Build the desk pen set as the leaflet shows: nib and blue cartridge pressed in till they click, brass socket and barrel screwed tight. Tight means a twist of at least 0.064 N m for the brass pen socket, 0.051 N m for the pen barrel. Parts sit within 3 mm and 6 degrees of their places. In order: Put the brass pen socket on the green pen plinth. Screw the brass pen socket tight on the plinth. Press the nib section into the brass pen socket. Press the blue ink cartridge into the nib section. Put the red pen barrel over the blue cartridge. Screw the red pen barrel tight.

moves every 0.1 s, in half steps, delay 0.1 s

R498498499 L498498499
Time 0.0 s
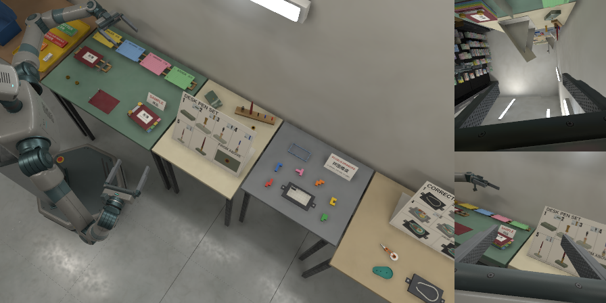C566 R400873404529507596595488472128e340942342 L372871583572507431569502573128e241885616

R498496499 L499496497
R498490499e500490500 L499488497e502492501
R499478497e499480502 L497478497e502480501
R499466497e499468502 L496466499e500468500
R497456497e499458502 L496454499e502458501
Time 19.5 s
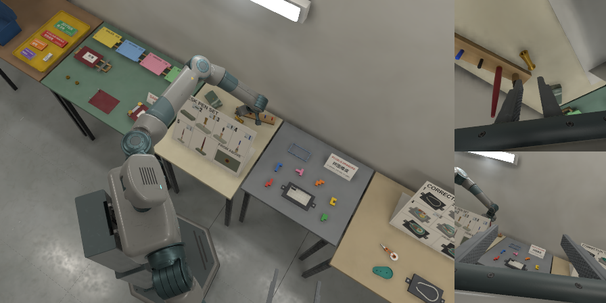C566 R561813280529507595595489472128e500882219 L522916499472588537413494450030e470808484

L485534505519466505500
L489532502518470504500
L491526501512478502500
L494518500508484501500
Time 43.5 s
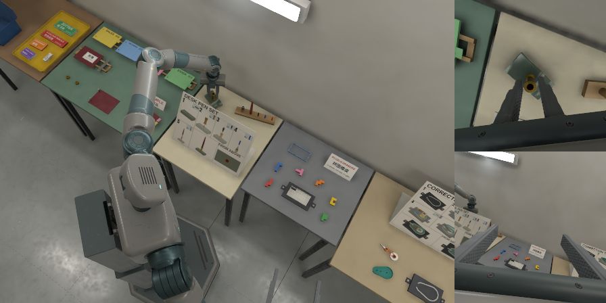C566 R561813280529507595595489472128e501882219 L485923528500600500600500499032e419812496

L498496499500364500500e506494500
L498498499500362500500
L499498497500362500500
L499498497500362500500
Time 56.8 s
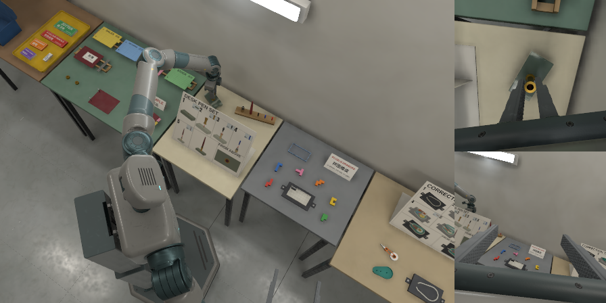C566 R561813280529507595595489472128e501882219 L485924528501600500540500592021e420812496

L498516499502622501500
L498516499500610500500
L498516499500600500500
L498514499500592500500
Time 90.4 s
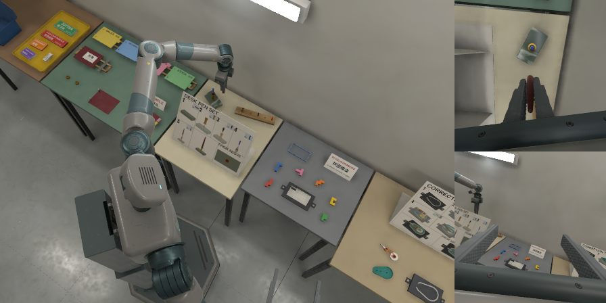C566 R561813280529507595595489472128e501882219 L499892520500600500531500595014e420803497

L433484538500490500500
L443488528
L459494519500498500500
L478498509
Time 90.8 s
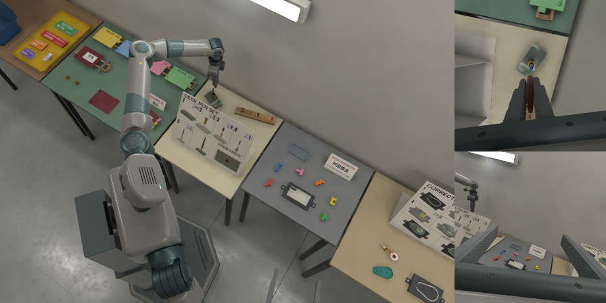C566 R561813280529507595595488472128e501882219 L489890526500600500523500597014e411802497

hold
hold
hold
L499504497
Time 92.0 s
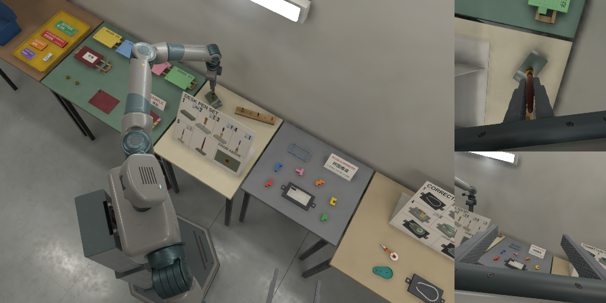C566 R561813280529507595595489472128e501882219 L486904529500600500523500597014e412806497

L496512499
hold
hold
hold
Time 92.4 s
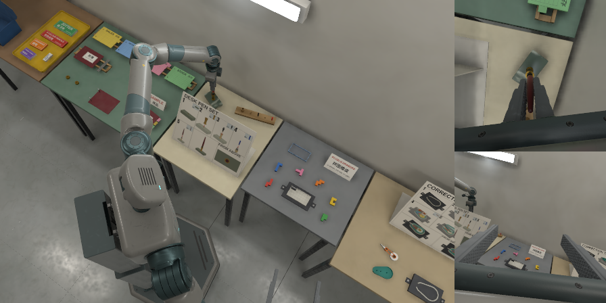C566 R561813280529507595595488472128e501882219 L486905528500600501523499597014e413806497

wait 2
L496504499
L497502497
hold
L495500496
hold
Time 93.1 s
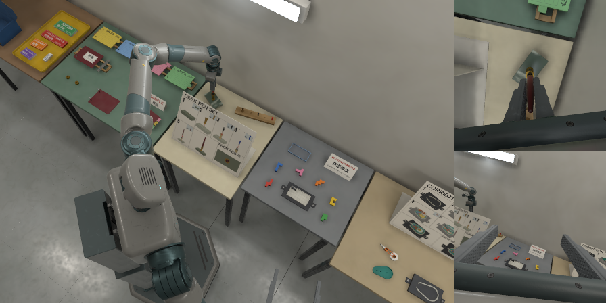C566 R561813280529507595595489472128e501882219 L486905528500600501523499597014e413806497

L495502496
L495504496
L497508497
hold
hold
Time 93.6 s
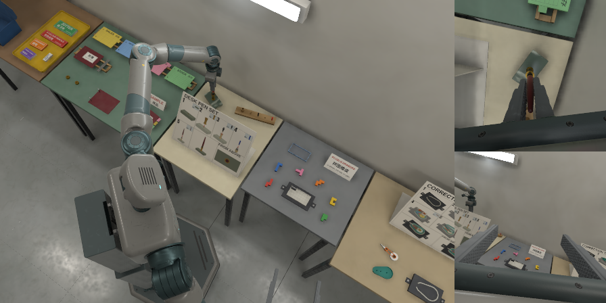C566 R561813280529507595595488472128e501882219 L486905528500600501523499597014e412806497

hold
L496504499
L496502499
L495502496
hold
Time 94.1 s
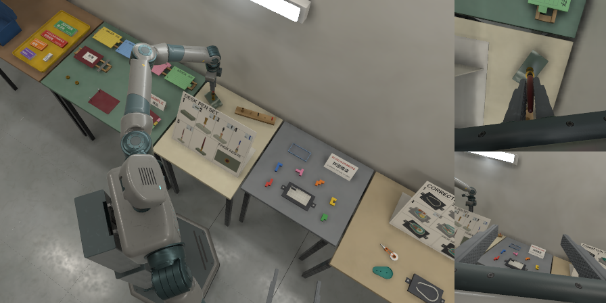C566 R561813280529507595595489472128e501882219 L486905528500600501523499597014e413806497

L493502495
hold
L496502499
L499502497
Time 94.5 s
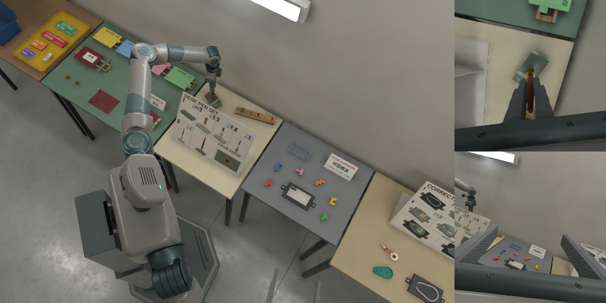C566 R561813280529507595595489472128e501882219 L485905528500600501523499597014e412806497

L501500498
hold
hold
hold
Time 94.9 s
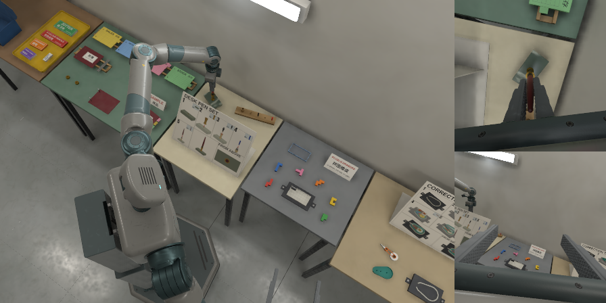C566 R561813280529507595595488472128e501882219 L485906528500600501523499597014e412806497

L501502498498546499500e508496501
L501502498500592500500
L501502498500626500500
L501502498500636500500
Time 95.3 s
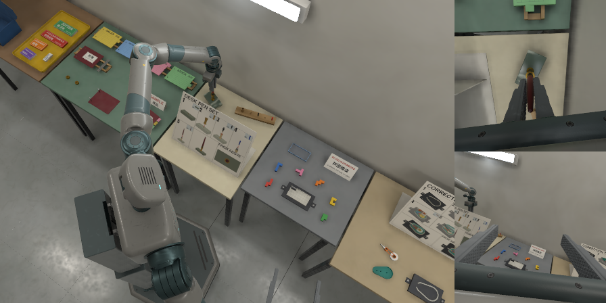C566 R561813280529507595595488472128e500882219 L485906528499600501552500585014e413806497

L501502498498638499500
L501502498498638499500
L501500498500640500500e504496501
L501500498500640500500
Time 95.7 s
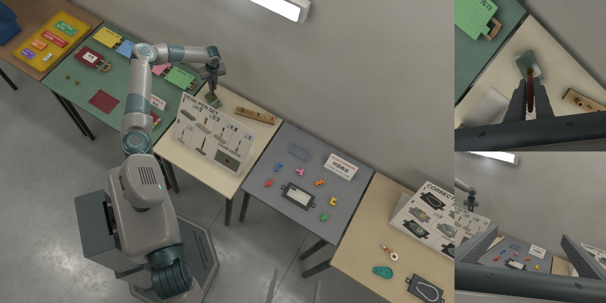C566 R561813280529507595595489472128e500882219 L485906528500600500598500520014e413806497

L501498498500640500500
L501498498500632500500
L501498498500594500500
hold
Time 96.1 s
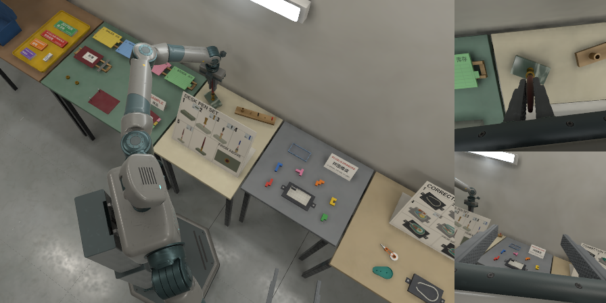C566 R561813280529507595595489472128e501882219 L485906528500600501582501443014e413806497

hold
hold
hold
L499498497499454497510
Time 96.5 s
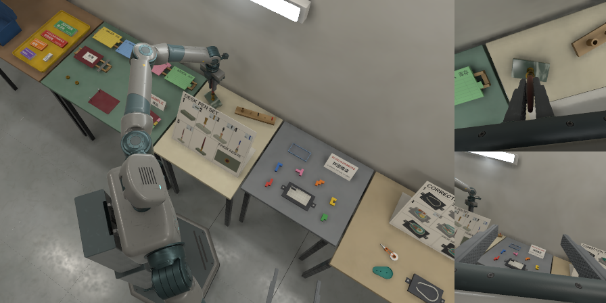C566 R561813280529507595595488472128e501882219 L485906528500600501574501433014e413806497

L499498497499408497500
L499498497500374500500
L498496499500364500500e506496500
L498496499500362500500
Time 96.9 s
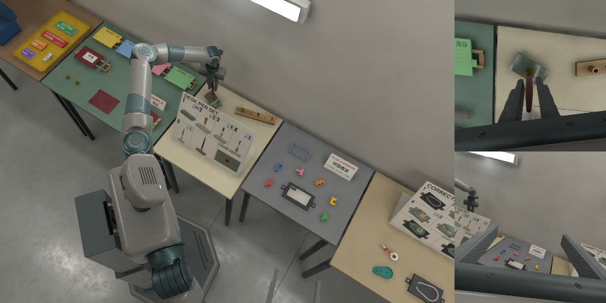C566 R561813280529507595595489472128e501882219 L485906528500600500598500480024e412806497

L498498499500362500500
L498498499500362500500
L499498497501362498500
L499498497501362498500
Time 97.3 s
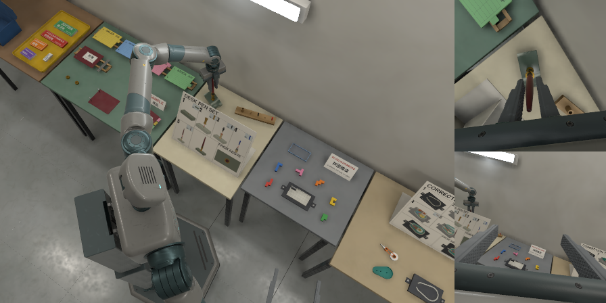C566 R561813280529507595595489472128e500882219 L485906528500600500581500559024e413806497

L497498497500360500500e504496501
L498496499500360500500
L498496499500362500500
L498498499500362500500
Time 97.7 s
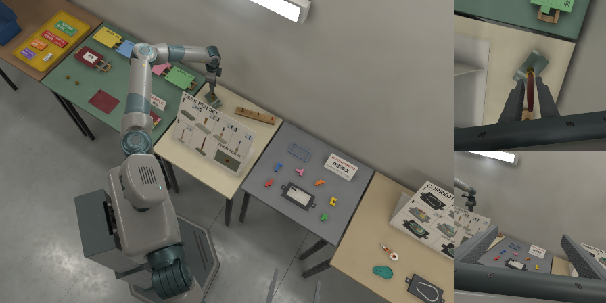C566 R561813280529507595595488472128e500882219 L485906528500600500511500599024e413806497

L499498497500362500500
L499498497500360500500e504494501
L497498497500360500500
L499496497500362500500
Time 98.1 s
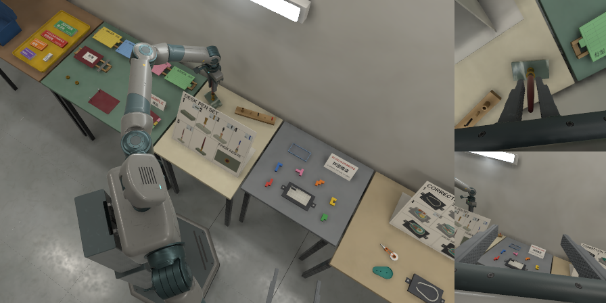C566 R561813280529507595595488472128e500882219 L485906528500600500434500575024e413806497

L499496497500362500500
L499498497500362500500
L497498497502362501500
L499498497500362500500
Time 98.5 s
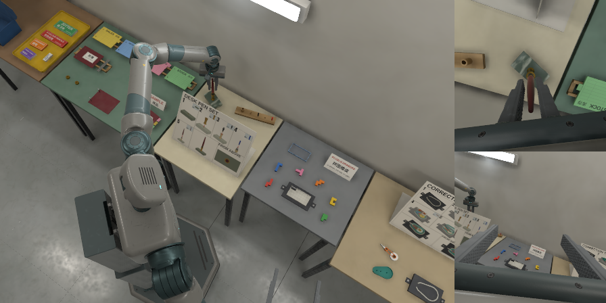C566 R561813280529507595595489472128e501882219 L485906528500600500400500501024e413806497

L499496497500368500500e506494502
L498498499500406500500
L501496498500458500476
L499498497500530500500
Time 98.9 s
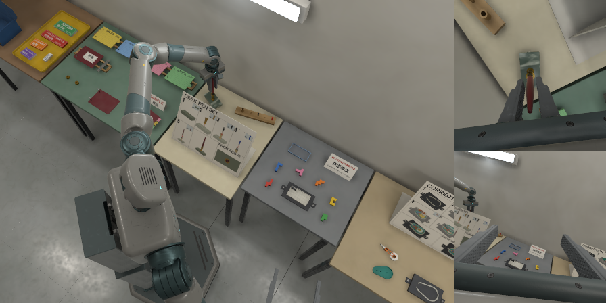C566 R561813280529507595595489472128e501882219 L485906528500600500422500437024e413805497

L499498497500588500500
L498498499500622500500
L498500499500636500500
L498500499501638498500
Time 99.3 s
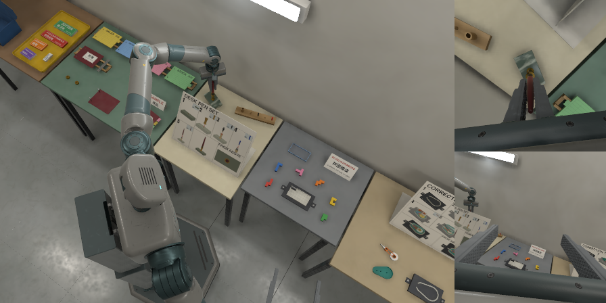C566 R561813280529507595595489472128e501882219 L485906528500600500402500482014e413806497

L498502499501638498500
L500502500501638498500e506500500
L500502500501640498500
L500502500501640498500
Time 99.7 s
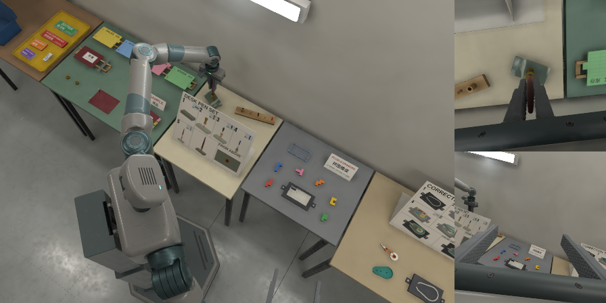C566 R561813280529507595595488472128e501882219 L485906528500600500420500560014e413806497

L501502498501640498500
L503502499501638498500
L503502499500638500500e506496502
L503502499500638500500
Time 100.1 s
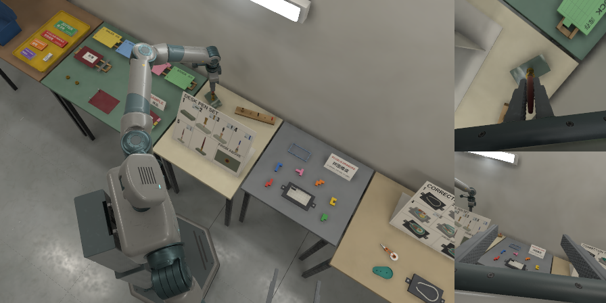C566 R561813280529507595595489472128e500882219 L485906528500600500491500600014e413806497

L503502497500640500500
L503502497498640499500
L501502496498640499500
L501502496498638499500
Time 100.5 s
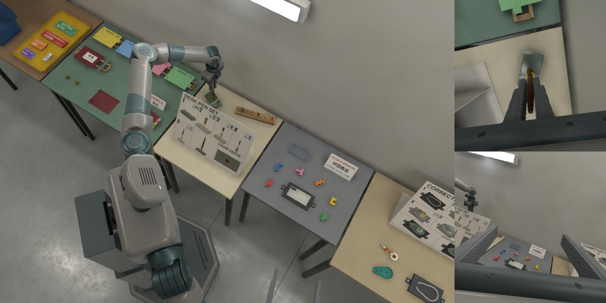C566 R561813280529507595595489472128e501882219 L485906529499600501568500573014e413806497

L502502494498638499500
L502502494500640500500e506500500
L500500494500640500500
L500500494498640499500
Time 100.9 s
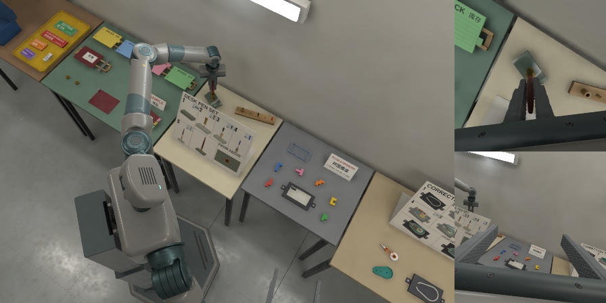C566 R561813280529507595595488472128e501882219 L485906529500600501600500499014e413806497

L499498496498632499500
L499498496498592499500
L498498495500548500500
hold
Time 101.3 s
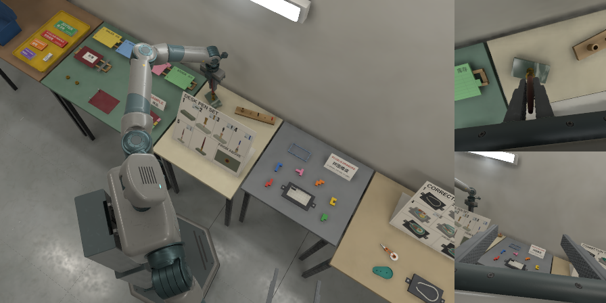C566 R561813280529507595595489472128e500882219 L485906529500600500576500436014e413806497

hold
hold
L499498496
L499498496498476499511
L499498496498432499500e508494503
